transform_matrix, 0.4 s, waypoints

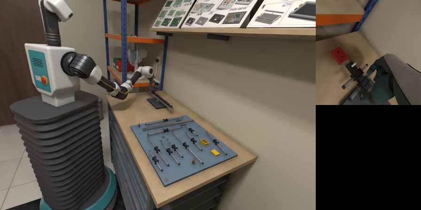R 668 -254 86, 0 0 -100, 97 -25 0, 27, tips 15 18 125, 15 76 126, 7 43 74, -10 40 66, -21 38 59. Base. Camera -477 -846 542, 82 38 -42, 46 -89 9
matrix: 0.246 0.969 -0.003 0.668 0.969 -0.246 0.004 -0.254 0.003 -0.004 -1.000 0.086; gripper: 0.027; thumb: 0.015 0.018 0.125; index: 0.015 0.076 0.126; middle: 0.007 0.043 0.074; ring: -0.010 0.040 0.066; little: -0.021 0.038 0.059
base: 0.000 0.000 0.000

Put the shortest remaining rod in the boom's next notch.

matrix: 0.406 0.914 -0.001 0.636 0.914 -0.406 0.005 -0.307 0.004 -0.003 -1.000 0.119; middle: 0.007 0.044 0.074; little: -0.021 0.039 0.059
